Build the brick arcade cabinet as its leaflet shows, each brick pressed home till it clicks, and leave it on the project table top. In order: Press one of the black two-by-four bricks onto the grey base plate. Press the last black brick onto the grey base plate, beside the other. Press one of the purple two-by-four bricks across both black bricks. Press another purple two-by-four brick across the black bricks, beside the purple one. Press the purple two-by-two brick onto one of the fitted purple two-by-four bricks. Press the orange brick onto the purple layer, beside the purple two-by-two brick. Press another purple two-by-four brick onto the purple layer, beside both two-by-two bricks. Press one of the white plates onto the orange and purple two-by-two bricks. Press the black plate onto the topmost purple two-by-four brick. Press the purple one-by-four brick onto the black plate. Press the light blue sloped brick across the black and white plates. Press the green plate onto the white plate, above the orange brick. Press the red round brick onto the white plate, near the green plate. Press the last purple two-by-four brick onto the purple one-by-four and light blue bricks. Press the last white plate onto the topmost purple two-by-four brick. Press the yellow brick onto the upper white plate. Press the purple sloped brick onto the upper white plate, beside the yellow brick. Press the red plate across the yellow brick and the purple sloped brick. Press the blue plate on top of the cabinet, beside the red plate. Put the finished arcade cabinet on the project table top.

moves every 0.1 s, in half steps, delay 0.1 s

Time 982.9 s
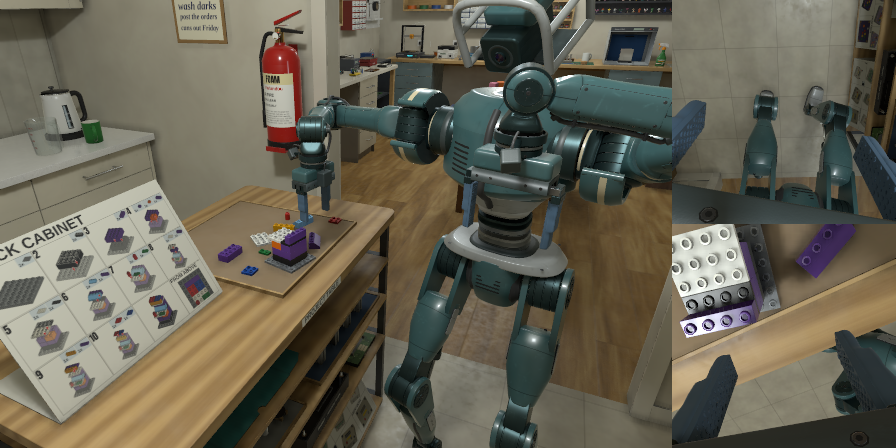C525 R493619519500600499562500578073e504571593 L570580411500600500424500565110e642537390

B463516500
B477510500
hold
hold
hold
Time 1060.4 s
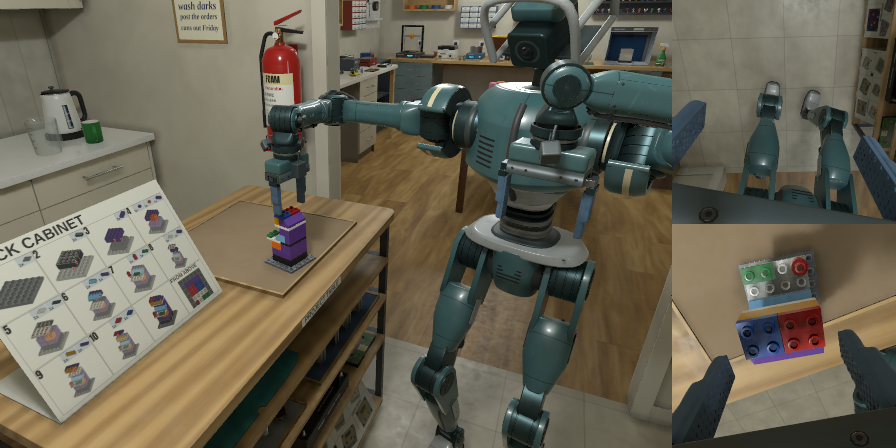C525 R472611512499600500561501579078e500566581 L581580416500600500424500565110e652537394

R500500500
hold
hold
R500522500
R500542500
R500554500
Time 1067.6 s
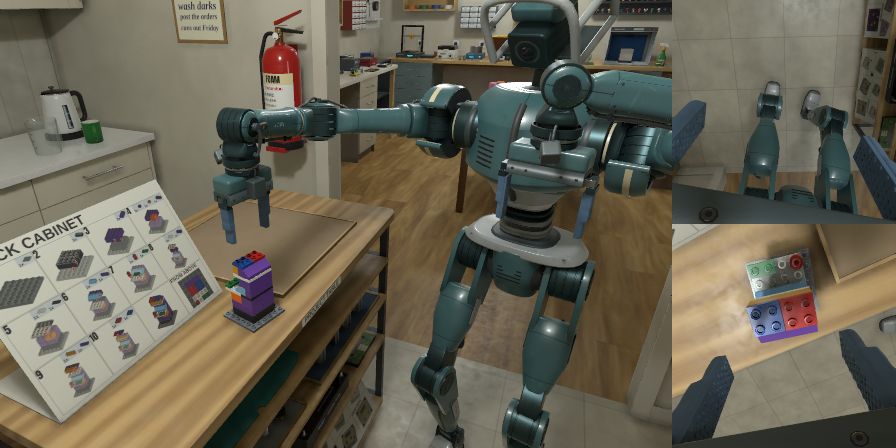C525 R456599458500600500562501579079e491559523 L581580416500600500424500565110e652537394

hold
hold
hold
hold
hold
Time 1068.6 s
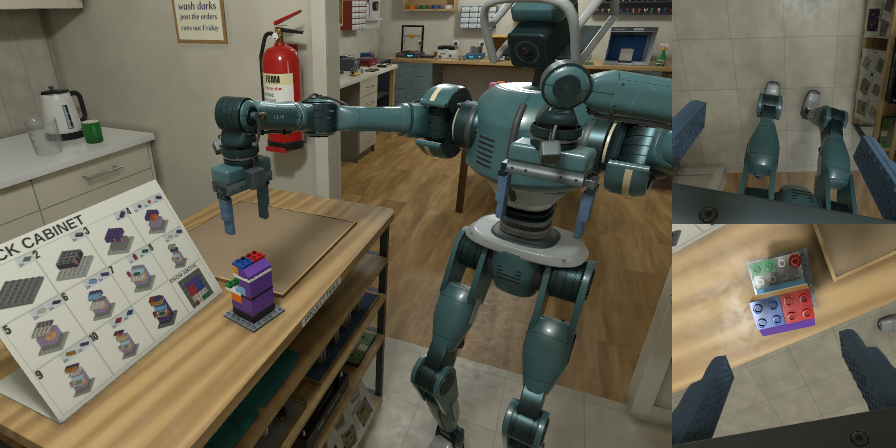C525 R456597458500600500562501579079e491559522 L581580416500600500424500565110e652537394

done
